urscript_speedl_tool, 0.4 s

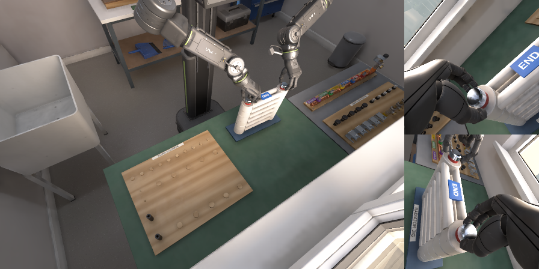R 212 612 578, 0 100 1, 99 0 -15, 21, tips 10 22 104, 21 55 106, 5 57 105, -9 36 47, -18 35 43. L 390 613 673, -1 100 0, -42 -1 91, 37, tips 12 -15 105, 20 -64 106, 5 -64 105, -8 -33 56, -18 -33 50. Base. Camera 1642, 2 84 54, 100 -2 0

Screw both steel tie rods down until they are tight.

speedl(in_tool([0.002, -0.001, -0.001, 0.00, -0.05, -0.02]), a=5) # right
rq_move(188) # right
set_thumb([-0.036, -0.078, 0.032]) # right
set_index([0.012, 0.047, 0.016]) # right
set_middle([-0.001, 0.040, 0.017]) # right
set_ring([0.000, 0.000, 0.000]) # right
set_little([0.000, 0.000, 0.000]) # right
speedl(in_tool([0.001, 0.000, -0.022, -0.01, 0.00, 0.25]), a=5) # left
rq_move(143) # left
set_thumb([0.000, 0.000, 0.000]) # left
set_index([0.000, 0.000, 0.000]) # left
set_middle([0.000, 0.004, 0.000]) # left
set_ring([0.000, 0.000, 0.000]) # left
set_little([0.000, 0.000, 0.000]) # left
set_base([0.000, 0.000, 0.000])
